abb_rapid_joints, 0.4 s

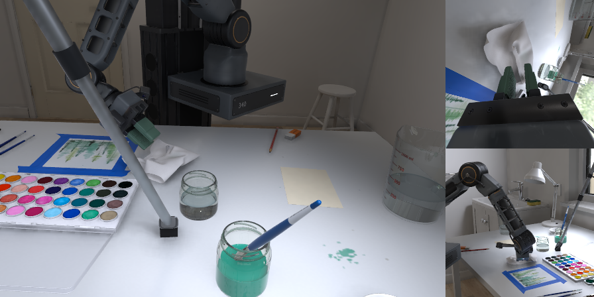R joints 90 49 99 50 69 -59, 195 -404 51, 72 33 -61, 56 25 79, 20. Torso joints 435. Camera 759 -800 358, -59 68 -43, 74 67 5
MoveAbsJ [90.0,49.4,99.4,50.3,69.4,-59.3], vmax, fine, tool0;
g_MoveTo 20.0;
Set_torso [434.8];

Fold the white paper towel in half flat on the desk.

MoveAbsJ [84.6,40.0,107.3,43.8,53.0,-49.2], vmax, fine, tool0;
